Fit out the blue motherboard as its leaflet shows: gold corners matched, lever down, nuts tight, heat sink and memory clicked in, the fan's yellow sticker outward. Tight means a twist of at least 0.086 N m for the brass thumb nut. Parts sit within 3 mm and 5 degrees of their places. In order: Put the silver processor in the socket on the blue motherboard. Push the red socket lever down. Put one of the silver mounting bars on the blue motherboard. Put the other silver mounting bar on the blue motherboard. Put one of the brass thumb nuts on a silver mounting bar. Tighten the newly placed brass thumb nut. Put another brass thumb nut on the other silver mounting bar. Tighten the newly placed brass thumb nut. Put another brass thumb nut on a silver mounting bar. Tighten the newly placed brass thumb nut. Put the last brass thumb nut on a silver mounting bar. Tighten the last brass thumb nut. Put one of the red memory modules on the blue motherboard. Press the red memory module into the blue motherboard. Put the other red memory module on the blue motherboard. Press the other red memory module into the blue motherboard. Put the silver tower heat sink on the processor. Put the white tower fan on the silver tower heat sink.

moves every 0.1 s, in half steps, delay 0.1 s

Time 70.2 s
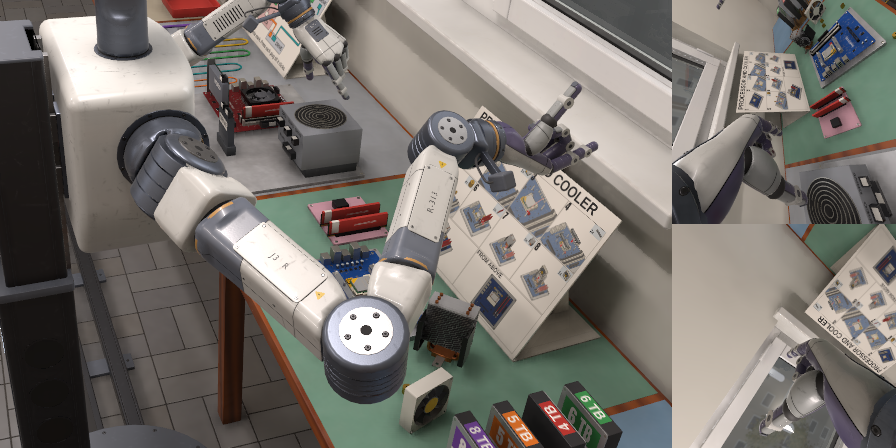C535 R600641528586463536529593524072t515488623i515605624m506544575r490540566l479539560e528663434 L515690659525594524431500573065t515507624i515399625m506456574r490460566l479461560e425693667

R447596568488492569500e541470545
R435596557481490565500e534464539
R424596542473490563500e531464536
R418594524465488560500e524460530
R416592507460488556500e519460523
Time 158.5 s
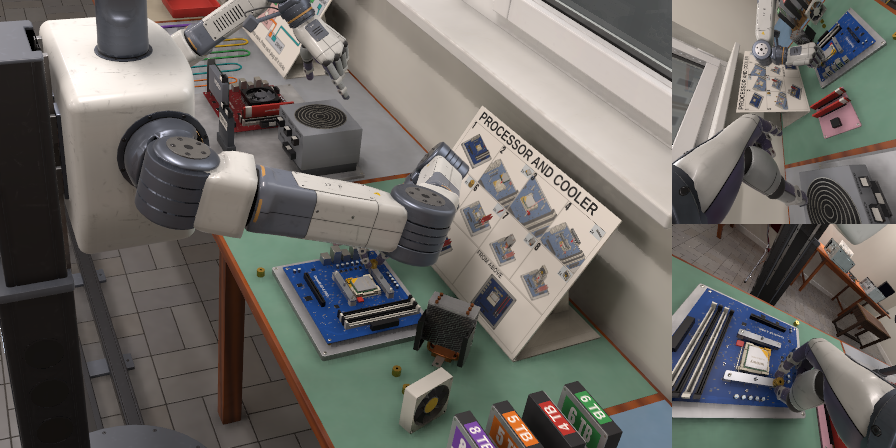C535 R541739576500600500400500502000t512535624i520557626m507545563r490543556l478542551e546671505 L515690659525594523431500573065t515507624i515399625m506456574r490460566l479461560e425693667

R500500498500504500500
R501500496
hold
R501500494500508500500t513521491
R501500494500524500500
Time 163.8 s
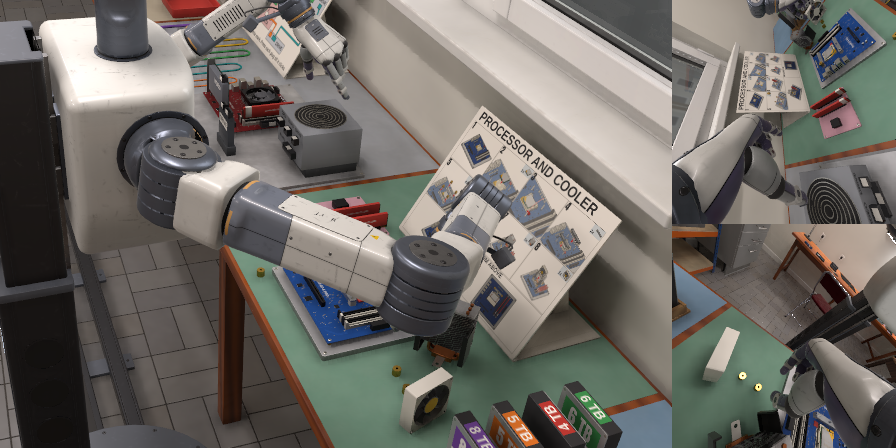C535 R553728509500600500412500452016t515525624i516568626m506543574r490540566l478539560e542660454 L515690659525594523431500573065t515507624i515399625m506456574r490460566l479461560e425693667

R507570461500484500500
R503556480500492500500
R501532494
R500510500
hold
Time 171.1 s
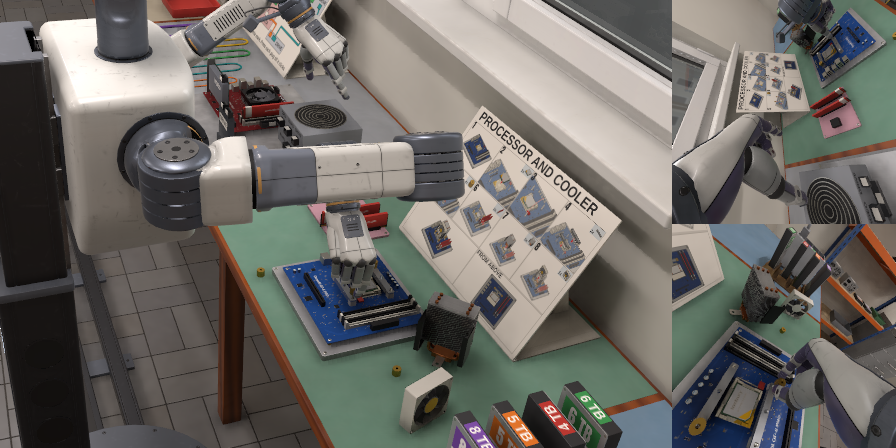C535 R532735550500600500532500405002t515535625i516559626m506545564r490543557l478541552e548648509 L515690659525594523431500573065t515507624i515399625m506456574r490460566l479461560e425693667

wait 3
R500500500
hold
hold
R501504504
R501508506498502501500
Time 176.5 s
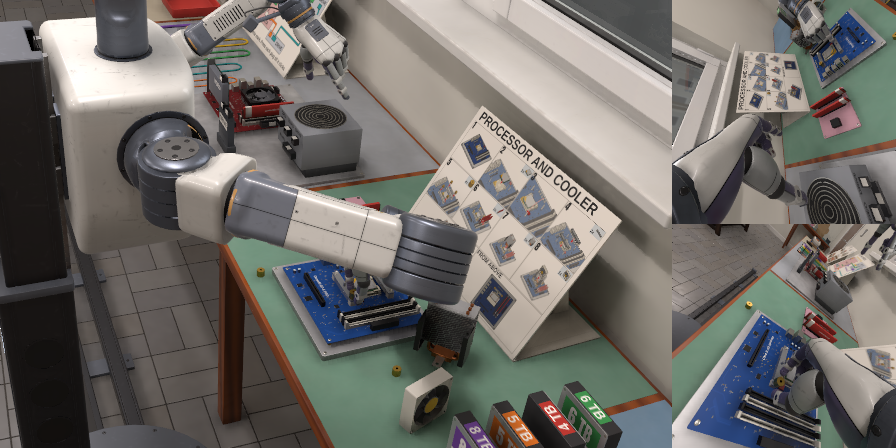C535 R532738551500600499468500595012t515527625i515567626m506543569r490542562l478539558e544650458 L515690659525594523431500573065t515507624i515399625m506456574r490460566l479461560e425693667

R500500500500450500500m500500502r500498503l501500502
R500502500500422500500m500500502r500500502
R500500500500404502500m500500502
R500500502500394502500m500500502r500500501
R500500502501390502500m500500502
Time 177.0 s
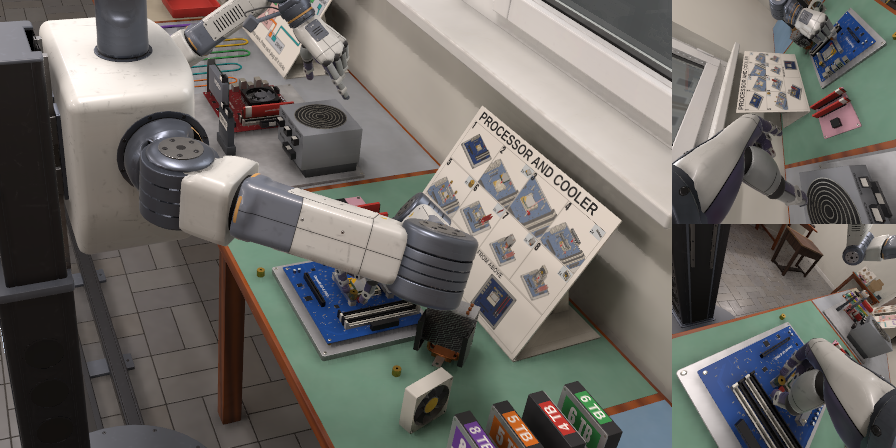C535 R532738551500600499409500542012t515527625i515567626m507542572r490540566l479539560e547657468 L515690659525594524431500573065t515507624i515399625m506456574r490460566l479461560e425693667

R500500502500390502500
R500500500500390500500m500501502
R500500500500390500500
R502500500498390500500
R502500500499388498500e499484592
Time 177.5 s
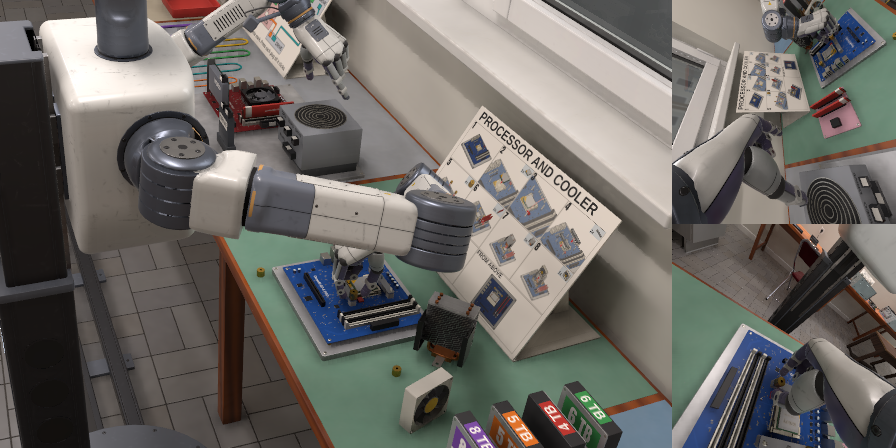C535 R532738551499600500410499455013t515527625i515566626m507543574r490540566l479539560e550659492 L515690659525594524431500573065t515507624i515399625m506456574r490460566l479461560e425693667

R502500500499390498500
R500500500499388498500
R502500500498388500500
R502500500500388500500
R502500500500388498500e494468536
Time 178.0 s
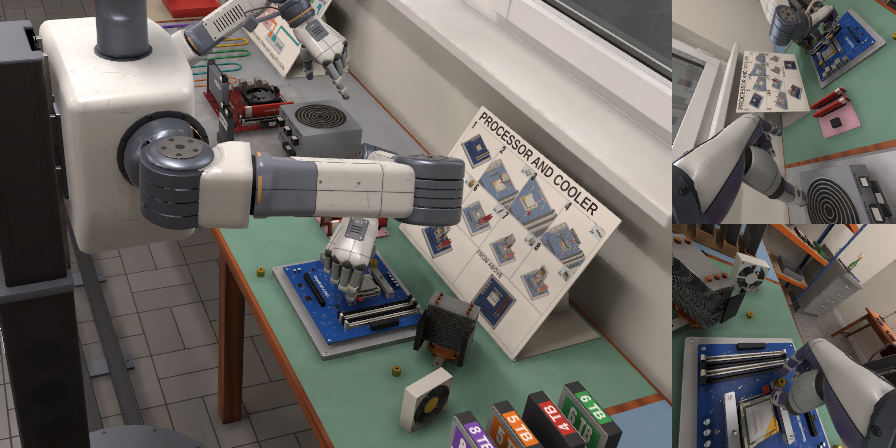C535 R532738551499600500489500401013t515527625i515566626m507543574r490540566l479539560e548654508 L515690659525594523431500573065t515507624i515399625m506456574r490460566l479461560e425693667

R500502498500390498500
R500500498500390500500
R500500500500390500500
R500500500500390500500e505478481
R500500500500390500500
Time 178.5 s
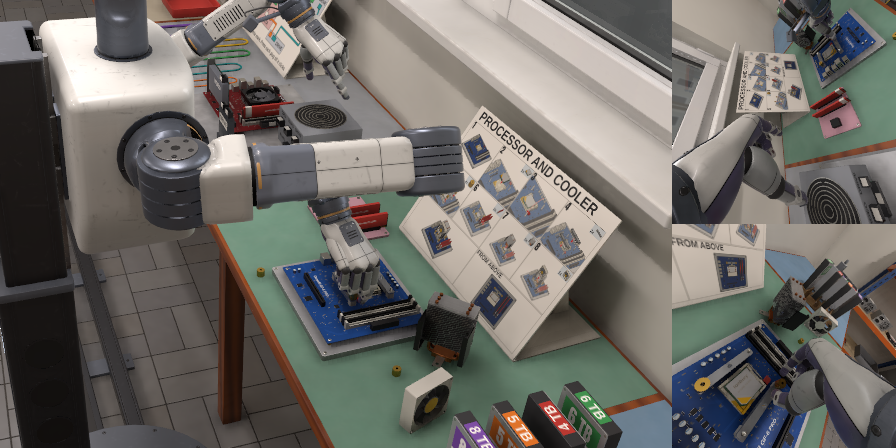C535 R532738551500600499584500445013t515527625i515566626m507543574r490540566l479539560e548646509 L515690660525594523431500573065t515507624i515399625m506456574r490460566l479461560e425693667

R500500500500390500500
R500500500500390500500e507466444
R498500500500394502500e511488410
R499500498501408502500e507516391
R500498498502428500500e503528392
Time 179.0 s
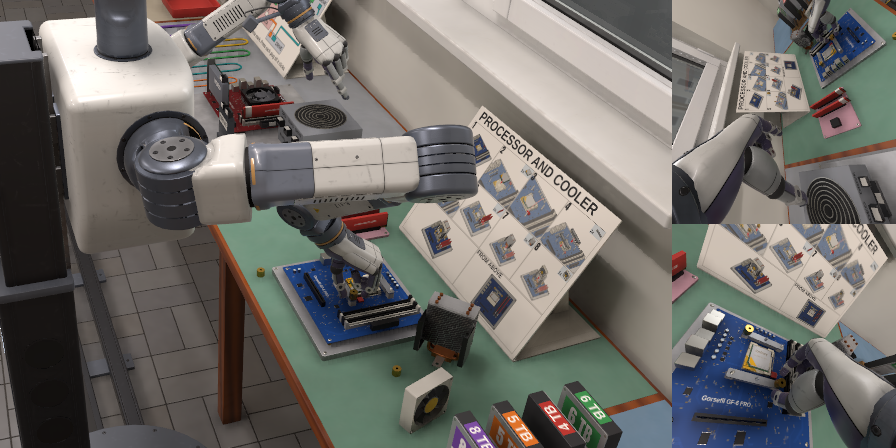C535 R532738551500600498596501528013t515527625i515566626m507543574r490540566l479539560e550642492 L515690660525594523431500573065t515507624i515399625m506456574r490460566l479461560e425693667

R500500500502448499500e499534409
R502500500502462499500e496524429
R501502502502478500500
hold
R500502500
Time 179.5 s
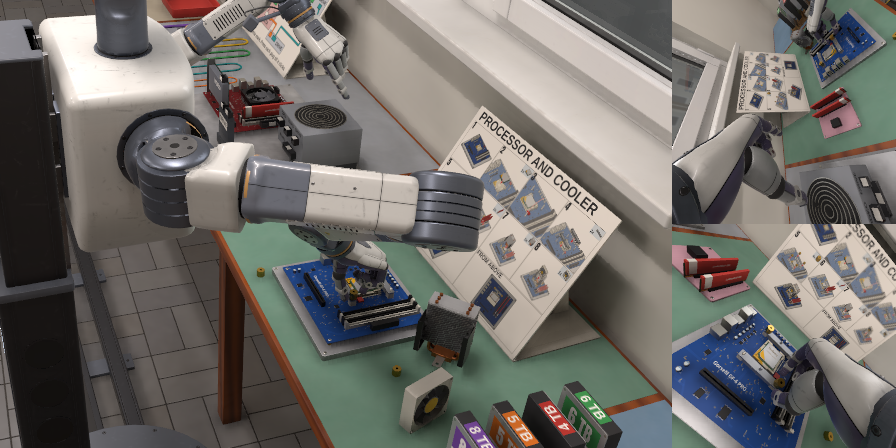C535 R532738551500600499583500556013t515527625i515566626m507543574r490540566l479539560e549646478 L515690659525594523431500573065t515507624i515399625m506456574r490460566l479461560e425693667

hold
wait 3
Rt500506500i501493500
hold
Rt500506500i501492500
Ri500493500
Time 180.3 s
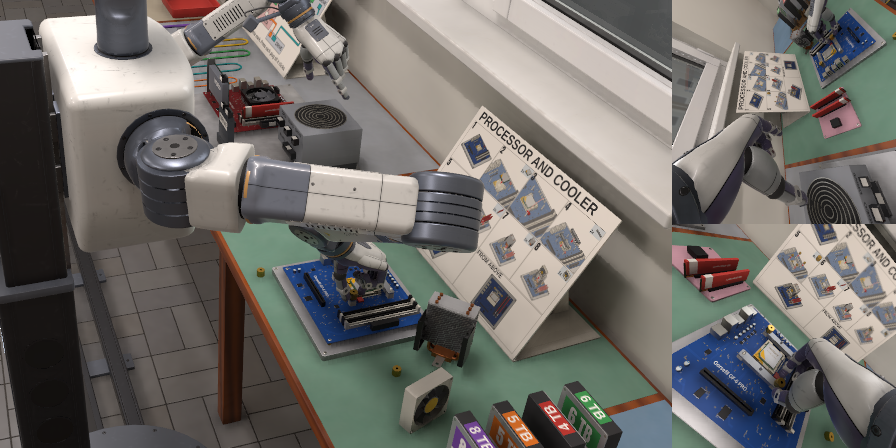C535 R532738551500600500583500555005t515532625i516561626m507543574r490540566l479539560e549646478 L515690659525594523431500573065t515507624i515399625m506456574r490460566l479461560e425693667

Rt500502499i500495499
Rt501506498i501493497m500500499r500500499l500500499
Rt501509497i502492496m500500497r500500497l500500497
hold
R500498500500510500500m500500497r500500497
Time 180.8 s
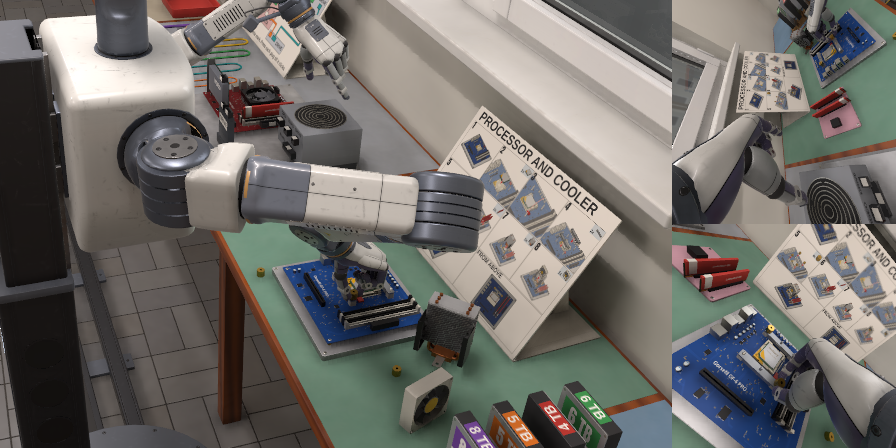C535 R532738551500600499583500555003t515533624i516558626m507543572r490540564l478539558e549646478 L515690659525594523431500573065t515507624i515399625m506456574r490460566l479461560e425693667

R500498500500532500500i501492498m500500497r500500497l501501498
R500500500500558500500m500500497l501501498
R500500502500584498500m500500497r500500497l501501498
R500500502500600498500m500500497l500500498
R500500500498604500500e497548573
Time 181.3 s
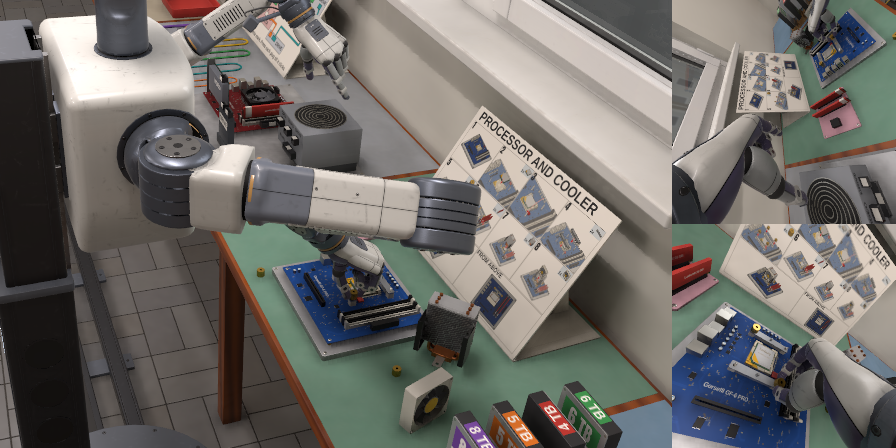C535 R532738551500600500599500510003t513533624i516558626m507544568r490540560l479540555e550657489 L515690659525594524431500573065t515507624i515399625m506456574r490460566l479461560e425693667

R500500500498604500500t503507498m500500497r500501498l500501498e497506583
R500498502498602500500e494474587
R500498502498606500500e493466572
R500498500500606500500t504508498m500501499r500501499e491468555
R500498500500604498500
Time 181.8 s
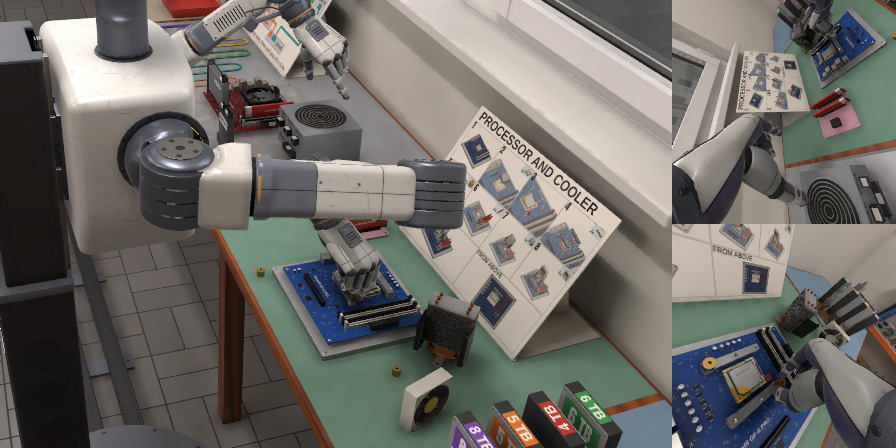C535 R532738551500600499566499425002t513534624i516558626m507544565r490541558l478541552e548654508 L515690659525594523431500573065t515507624i515399625m506456574r490460566l479461560e425693667

R500500502500606500500e496500516
R500500502500606500500e500502502
R501498502500604500500
R501500502502602500500
R502500500502606500500t502506499r500501500e507518452
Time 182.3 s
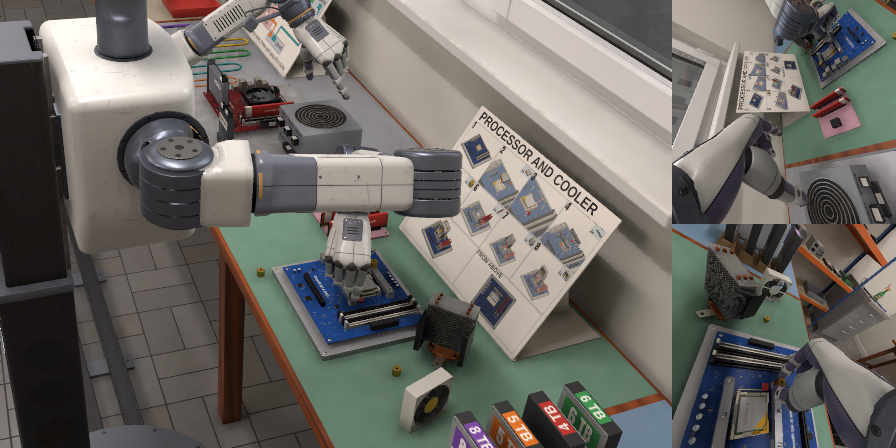C535 R532738551501600499469499405002t515535624i516559626m507545564r490542557l478541552e549656506 L515690659525594523431500573065t515507624i515399625m506456574r490460566l479461560e425693667

R502500500502604500500
R500500502502604499500
R502500500502604499500e503524418
R502500500502604500500
R502500500502604500500
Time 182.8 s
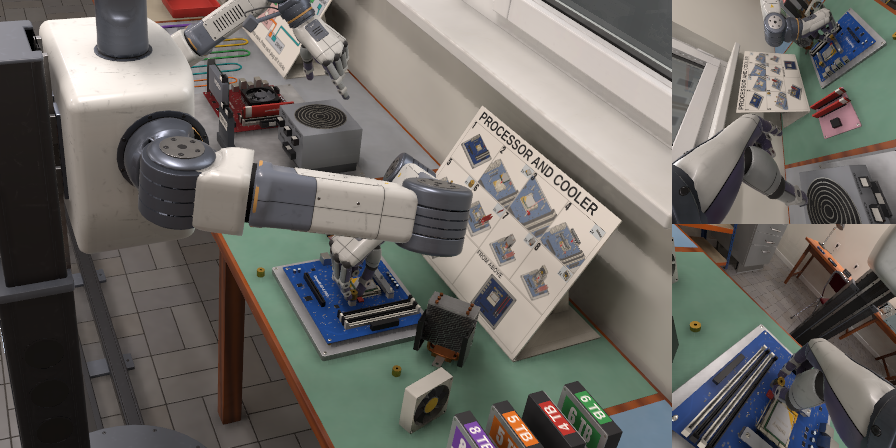C535 R532738551501600499408500461003t515535624i516559626m507545564r490542557l478541552e550661488 L515690659525594523431500573065t515507624i515399625m506456574r490460566l479461560e425693667

R502500500500604498500
R502500500500604498500
R502500500502604499500
R502500500502604499500e479482413
R502500500502602499500
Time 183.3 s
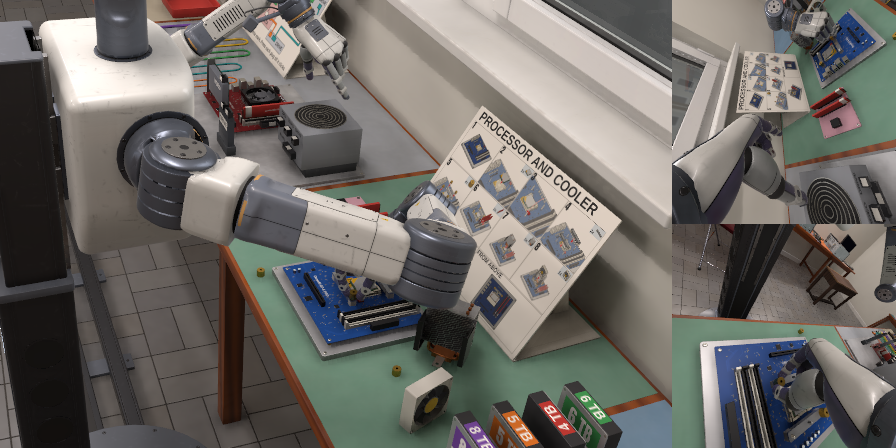C535 R532738551500600499415501552003t516534624i516559626m507545564r490542557l478541552e546660465 L515690659525594523431500573065t515507624i515399625m506456574r490460566l479461560e425693667

R502500500502596499500
R500500500502578499500
R500500500502556499500
R500500500500528500500
R500500500500508500500
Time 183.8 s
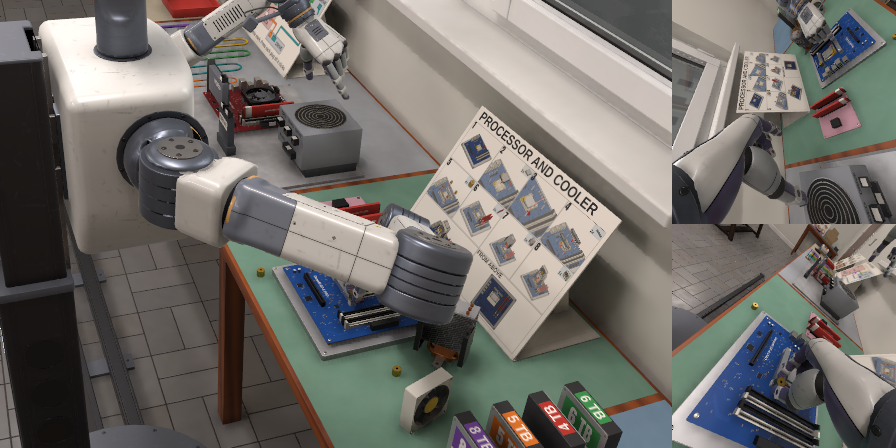C535 R532738551500600499468501595003t516534625i516558626m507545564r490542557l478541552e543655456 L515690659525594523431500573065t515507624i515399625m506456574r490460566l479461560e425693667

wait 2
Rt500504499i500495499
Rt500501500i500499500
Rt500498500i500502500
Rt500496500i500504500
Rt500493499i499508499m500500502r500499501l500499501
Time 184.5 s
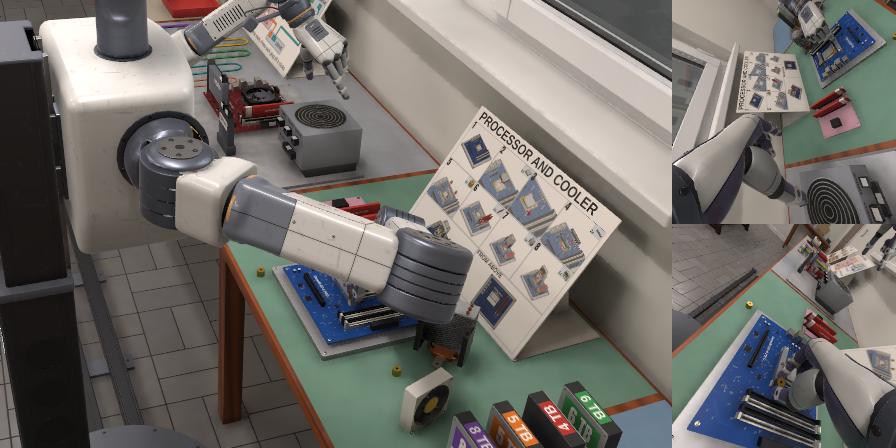C535 R532738551500600499468501595006t515532625i516560626m507545564r490542557l478541552e543654456 L515690659525594523431500573065t515507624i515399625m506456574r490460566l479461560e425693667

Rt500495499m500498504r500500503l500500503
Rt500498500i499504500m500498505r500500504
Rm500500503r500499504l500500503
R500500500500492500500i500499500m500500502r500500503
R500500500500468500500m500500502l500500502
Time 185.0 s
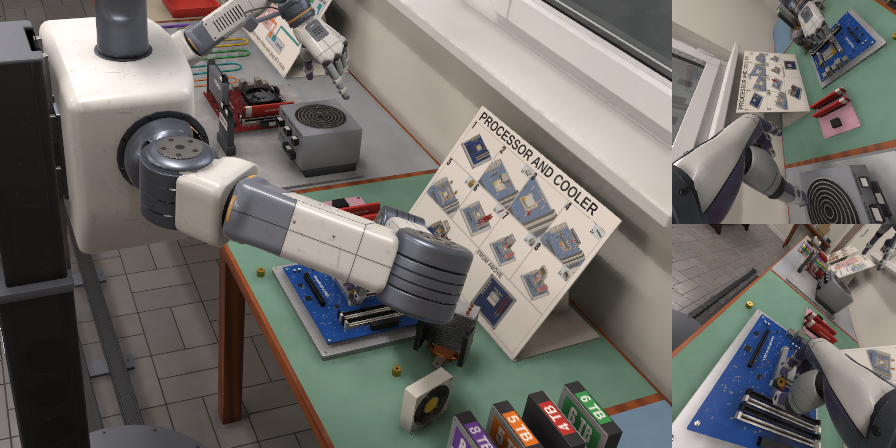C535 R532738551501600499467501594013t515527625i515567626m507543569r490541562l478541556e543655456 L515690659525594523431500573065t515507624i515399625m506456574r490460566l479461560e425693667

R502500500500442500500r500500502l500500502
R500500500500418502500m499500502
R500500500500400502500m499500502l500499501
R500500502500392502500m500500502r500499501
R500500502500390500500m500500502r500499502l501498501
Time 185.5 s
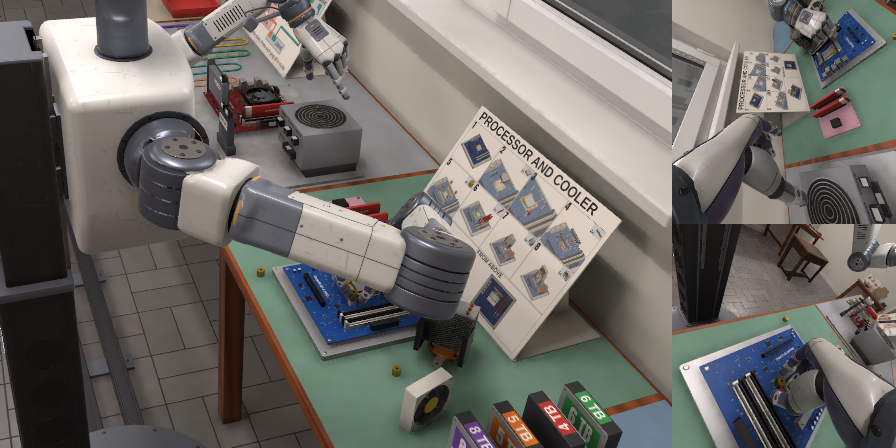C535 R532738551500600500407500538012t515527625i515566626m506543572r490541565l478540558e547660468 L515690659525594524431500573065t515507624i515399625m506456574r490460566l479461560e425693667

R500500502500390500500l501499501
R500500500498388500500m500501502
R500500500498388500500e509490603
R502500500498388500500
R502500500498390500500
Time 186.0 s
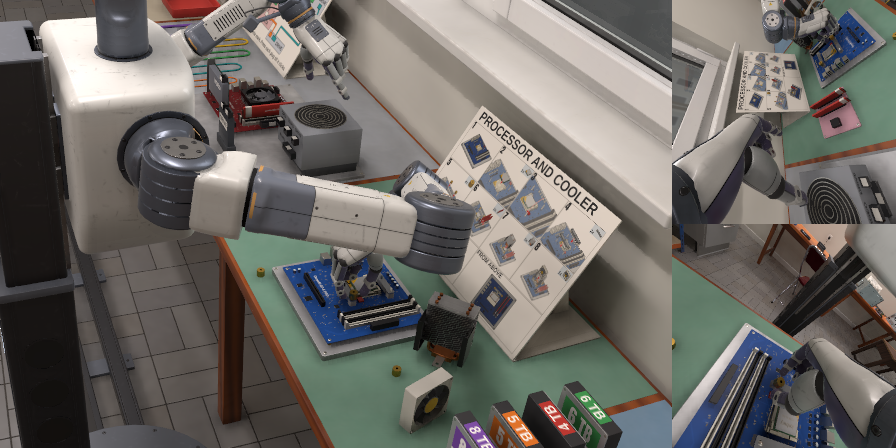C535 R532738551500600500413500450012t515527625i515566626m506543574r490540566l479539559e550660493 L515690659525594524431500573065t515507624i515399625m506456574r490460566l479461560e425693667

R502500499499390498500
R502500499499390498500
R502500499499388498500
R502500500499388498500e493472546
R500500502500388500500
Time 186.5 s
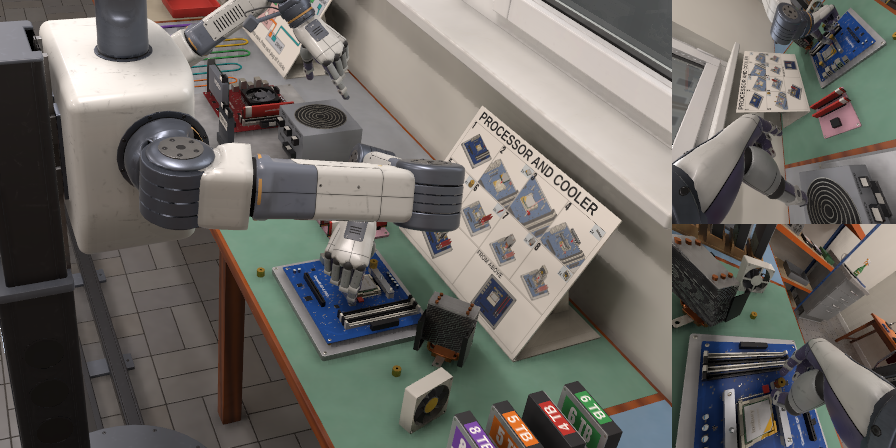C535 R532738551500600500505499400012t515527625i515566626m506544574r490540566l479539559e548655507 L515690659525594523431500573065t515507624i515399625m506456574r490460566l479461560e425693667

R500500500500390500500
R500500500500388500500
R500500500500390500500e499454504
R500500500500390500500
R500500500500390500500
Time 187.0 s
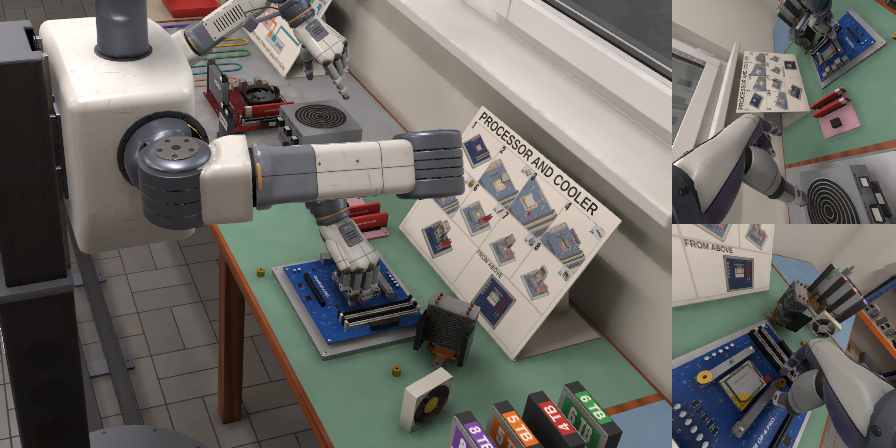C535 R532738551500600500582500443012t515527625i515566626m506544574r490540566l479539559e548645509 L515690659525594523431500573065t515507624i515399625m506456574r490460566l479461560e425693667

R500500500500392500500e505464460
R500500498500392500500e510478430
R500500500500398500500e513502400
R500498500502416500500e508524389
R500500498502434500500e503530392
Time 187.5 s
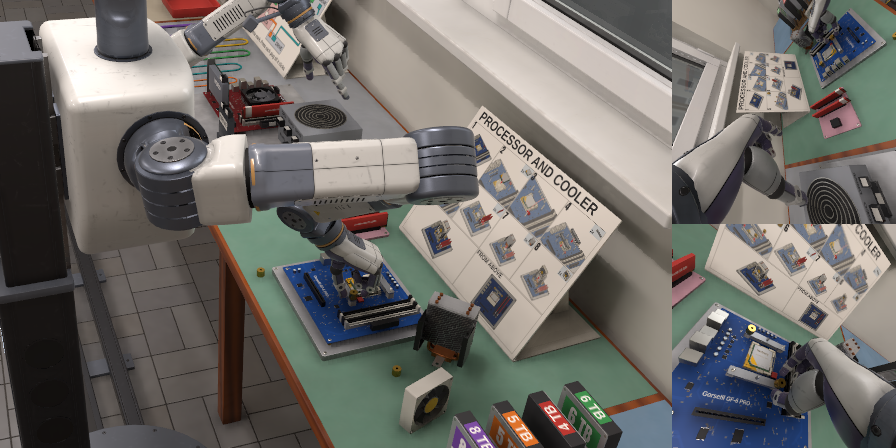C535 R532738551500600499595500531012t515527625i515566626m506544574r490540566l479539559e550642491 L515690659525594523431500573065t515507624i515399625m506456574r490460566l479461560e425693667

R500500498502452500500e498526413
R500502498500468500500e495522441
R502502499500484500500
R502502500
hold
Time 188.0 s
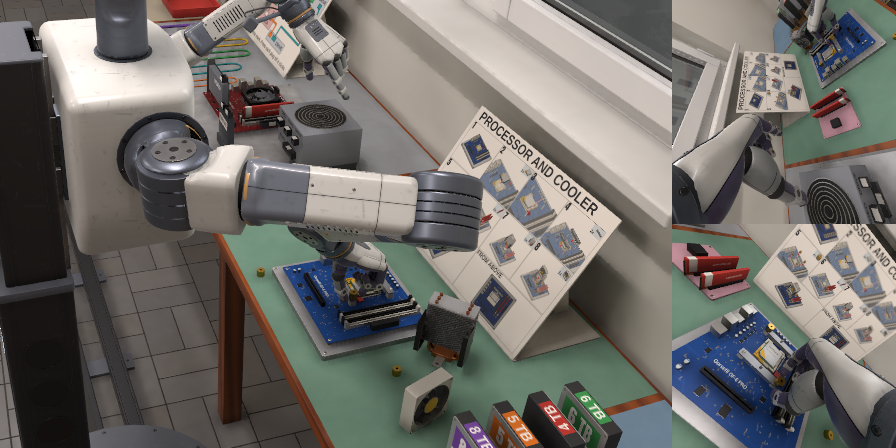C535 R532738551501600499583500555012t515527625i515566626m506544574r490540566l479539559e549646478 L515690659525594523431500573065t515507624i515399625m506456574r490460566l479461560e425693667

hold
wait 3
Rt500506500i500494500
hold
Ri500494500
Rt500505500i501494500
